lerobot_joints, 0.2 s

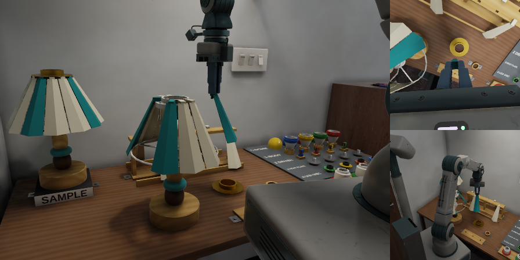R joints -27 21 -6 103 2 56 -22, 509 180 1073, 1 -1 -100, 67 -74 1, 11. Torso joints 569. Base. Camera -206 389 1157, 94 -21 -26, -21 -98 2
{"j1.pos": -27.0, "j2.pos": 21.2, "j3.pos": -6.1, "j4.pos": 102.9, "j5.pos": 1.8, "j6.pos": 56.0, "j7.pos": -21.7, "grip.pos": 10, "t1.pos": 569.0, "forward.pos": 0.0, "left.pos": 0.0, "turn_left.pos": 0.0}

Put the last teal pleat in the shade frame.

{"j1.pos": -29.3, "j2.pos": 14.8, "j3.pos": -3.2, "j4.pos": 108.5, "j5.pos": 0.4, "j6.pos": 57.3, "j7.pos": -25.4, "grip.pos": 8, "t1.pos": 568.9, "forward.pos": 0.0, "left.pos": 0.0, "turn_left.pos": 0.0}
